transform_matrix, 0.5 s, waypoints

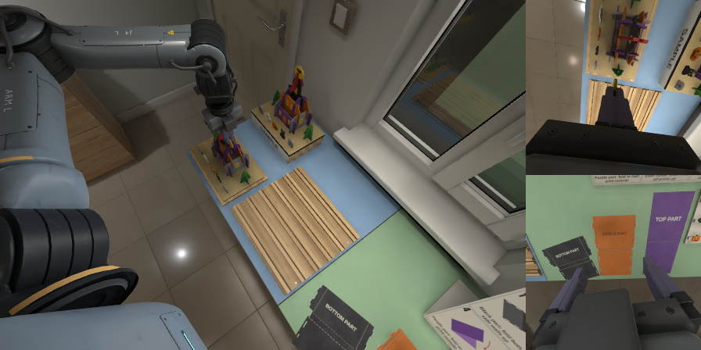R 370 -385 254, 0 0 -100, 0 -100 0, 94. L 404 425 284, -1 -1 -100, 99 -15 0, 3. Base. Head 47 63. Camera 203 47 842, 31 34 -89, 74 -68 0
right matrix: 1.000 0.000 0.001 0.370 0.000 -1.000 0.003 -0.385 0.001 -0.003 -1.000 0.254; gripper: 0.094
left matrix: 0.151 0.989 -0.006 0.404 0.989 -0.151 -0.008 0.425 -0.009 -0.004 -1.000 0.284; gripper: 0.003
base: 0.000 0.000 0.000
head: 0.828 1.098

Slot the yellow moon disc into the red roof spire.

right matrix: 1.000 0.000 0.001 0.371 0.000 -1.000 0.003 -0.385 0.001 -0.003 -1.000 0.254
left matrix: 0.150 0.989 -0.005 0.437 0.989 -0.150 -0.003 0.497 -0.004 -0.005 -1.000 0.304; gripper: 0.000
